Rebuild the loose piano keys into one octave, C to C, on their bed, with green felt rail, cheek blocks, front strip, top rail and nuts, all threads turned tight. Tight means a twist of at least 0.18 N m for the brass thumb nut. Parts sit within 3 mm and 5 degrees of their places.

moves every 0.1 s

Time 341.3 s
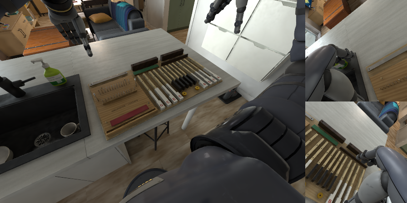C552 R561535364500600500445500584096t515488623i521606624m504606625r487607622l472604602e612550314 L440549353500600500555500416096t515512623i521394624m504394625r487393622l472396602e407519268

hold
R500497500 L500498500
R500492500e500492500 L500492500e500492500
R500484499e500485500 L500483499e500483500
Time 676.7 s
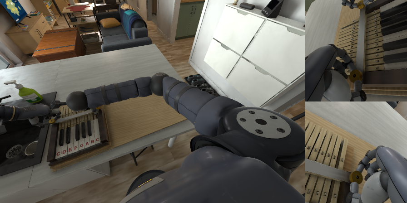C552 R428627338499600500494500600010t517529607i518564608m507545563r490542556l478542551e508580334 L376627318501600500427500432010t518471607i518437608m507455563r490457556l478458551e377578229

R501500500500530499500t500501499i500499499 L502499501500530501500t500499499i500502499
R501499500500516500500t500499500i500501500e485494493 L502499501500517501500t500501500i500499500
R501500501500500500500t500497500i500502500e499489504 L501499500500500500500t499502500i500498500
R501500501500485500500t500496501i500503500e511489512 L501500500500484500500t499504501i500497500
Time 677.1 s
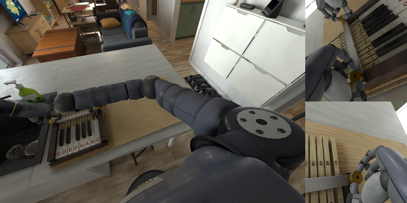C552 R428627338500600501521500598013t517527607i517565608m507545563r490542556l478542551e501578331 L377627318501600500412501453012t519473607i518435608m507455563r490457556l478458551e379577236

R501500501500470499500t500495501i500504500m500500501r500500501 L500500500499469501500t499504499i500495499m500500501r500500501e489503467
R501500501499460499500t499495500i499505500m500499505r500498503l500499501 L499500499499460501500t499506500i499494499m500501505r500501502l500500503
R500499501499456500500t499498499m500498507r500498506l501498505 L499500498500456500500t499505499m500500506r500502506l501502505
R500500500499455500500m500499507r500499504l500499504 L500500498501455500500t499501500i499498500m500500506r500501503l501503504
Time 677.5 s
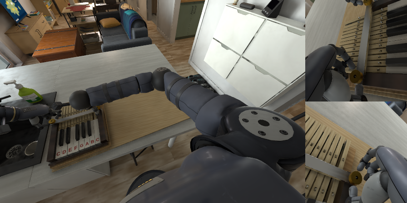C552 R428627339501600500469500595020t516522607i517571608m507543568r490540559l478540553e513575338 L376627318500600499448499415021t517479607i517429607m507456567r490458559l478459554e374578222

R500500500500456500500m500500506r500500503l500499503 L500500499501456501500m500500506r500503504l501502504
R500500500499457501500r500500502l501498503 L501500499500458500500r500502504l501501503e501509482
R500500501499457501500r500500502l501499503 L501499499500458500500m500501503l500500502e509526491
R499499501499458501500r500500502 L501500499500458500500l500500502e515535500
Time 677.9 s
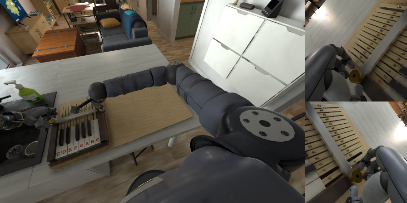C552 R427627339501600501419500558020t516522606i517571608m507543574r490540563l479538557e526572344 L376627317500600499508499400021t517478607i517428607m507456573r490461564l479461558e375582214

R499499500499458500500r500500502 L500500499500458500500r500499502
R499499500499459500500r500500502l500500502 L499500499500458500500
R499500501499461501500r500500502 L500500500500460500500
R498500501499462501500 L501501500499461500500
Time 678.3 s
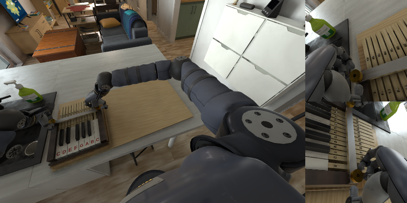C552 R427628339501600500400501502020t516522606i517571608m507543574r490540566l479539560e530568346 L376627317501600501563500422020t517478607i517428607m507457574r490460566l479461560e380591218

R498499501500462501500t501501500 L501501499499461500500t500499500
R498499500500460501500t501503499i501497499r500500499l500500499 L501500499499460501500t500497499i500502499
R499499499499458500500t500502500i500498500r500499500l500501500 L501501499499458500500t500498500i500502500
R499500498499457500500t500502499i500497499r500500499l500500499e467514486 L501500500499457500500t500498499i500502499
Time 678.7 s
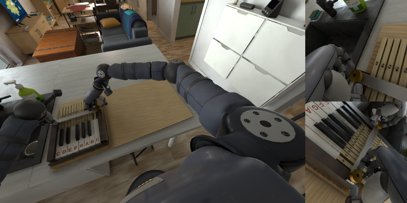C552 R427627339501600500415501447017t517524606i517569607m507543574r490540566l478539559e523571343 L376627317500600502595500470018t517476606i517430607m507457574r490460566l479461560e386596230

R499500499500457500500t500500501i500500501r500500501l501500500 L501501500498457500500t501500500i500501501
R499501499500462500500t501503500i501495500 L503501500498462499500t500499500i500501500e509486535
R499499500500473500500t501504500 L503500500498472499500i500501501e492468524
R500499499500484500500i500497500 L500499498499483500500t500496500i500500501e487468514
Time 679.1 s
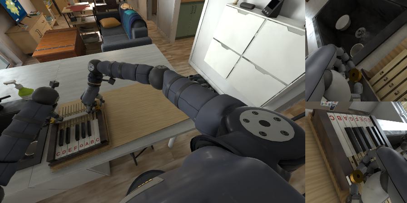C552 R426627338500600499454499411013t517527606i518567608m507543574r490540566l479539559e508573337 L377627317500600501597500523016t517475606i517431607m507457574r490460566l479461560e390591243

R501499500501492500500t500503500i500501499 L500499498499492500500t501496500i500500501
Rt499498500i500499499 Lt501496500i500499500
Rt500501499i501495498m500500499r500500498l500500499 Li500500499
Rt500504498i501492497m500500497r500500497l500500497 L500500500
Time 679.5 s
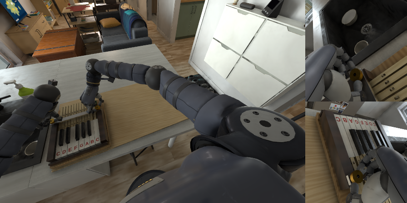C552 R426627338500600500460500408012t517528606i517567608m507543573r490540566l479539559e505572336 L377627317500600500595500530012t518471606i517431608m507457574r490460566l479461560e388587245

Rt501506498i502491497r500500497 Lt499503500i500501500
Rm500500497r500500497l501500497 Lt500500499i501504499m500500499r500500499l500500499
Rt500506498i501491497m500500497r500500497 L499500500t500496498i501507498m500500497r500500497l501500497
Rm500500497r500500497l501501498 Lt500493497i501508497m500500497
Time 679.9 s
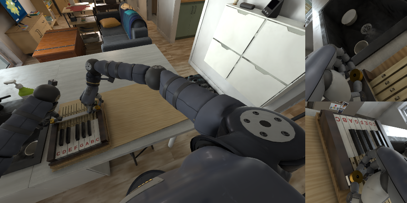C552 R426627338500600500460500408010t517529606i518565608m507543569r490540562l479539556e506572336 L377627317500600500596500530010t517471606i518434607m507457573r490460565l479461558e388587245

Rm500500497r500500497l500500498 L500500500m500500497r500500497l501499497
Rt501506498m500500497r500500497l500500498 Lt501493498m500500497r500500497l501500497
Li501506498m500500497l500500498
R501500501500501500500m500500497r500501498l500501498 Lt501492498m500500497r500500497l500500498
